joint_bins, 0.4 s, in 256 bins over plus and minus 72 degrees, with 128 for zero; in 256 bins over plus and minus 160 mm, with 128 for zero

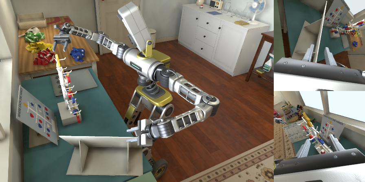R joints 104 95 -78 86 -41 75 -48, 424 -442 448, 61 68 -42, 72 -69 -7, 65. L joints 82 89 -79 95 -42 68 152, 433 357 299, 33 -72 -61, -54 -67 51, 36. Torso joints 377. Base. Camera 833 878 1026, -52 -62 -58, -78 63 2

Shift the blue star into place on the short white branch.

130 161 118 178 111 74 144 150 128 128 128 128 128 128 128 83 128 128 128 128
